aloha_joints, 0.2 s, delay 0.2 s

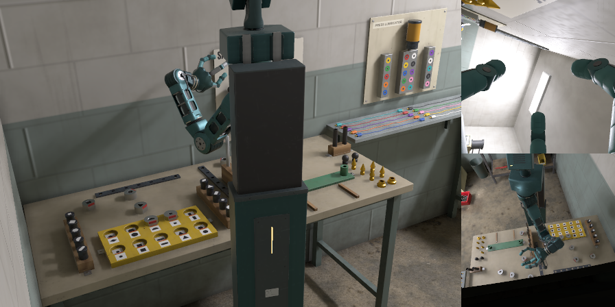R joints -37 32 118 -81 -110 36, 508 23 486, 51 -81 31, -22 22 95, 79, tips 0 -48 153, 42 24 152, -41 24 152. Torso joints 707. Base. Camera -1433 354 990, 89 -16 -42, -20 -98 -3
[-0.647, 0.564, 2.063, -1.406, -1.923, 0.622, 0.53, 0.000, -0.048, 0.153, 0.042, 0.024, 0.152, -0.041, 0.024, 0.152, 0.707, 0.000, 0.000, 0.000]

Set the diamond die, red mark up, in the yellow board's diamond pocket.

[-0.411, 0.801, 1.944, -1.246, -1.950, 1.086, 0.54, 0.000, -0.048, 0.153, 0.042, 0.024, 0.153, -0.041, 0.024, 0.152, 0.707, 0.000, 0.000, 0.000]
